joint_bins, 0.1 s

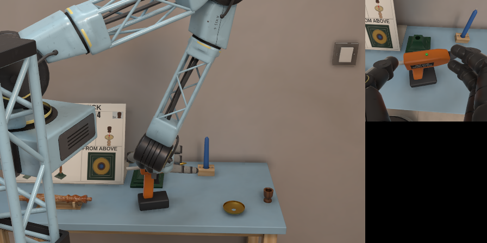R joints 47 66 6 140 -52 -67 65, 519 -114 197, 78 32 -53, 35 -94 -5, 92, tips 0 -64 176, 30 52 178, 0 52 178, -30 123 158. Torso joints 713. Camera -658 -627 878, 87 31 -39, 34 -94 0

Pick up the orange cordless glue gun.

133 139 125 123 117 119 122 135 128 130 128 128 127 128 128 127 128 128 128 128 128
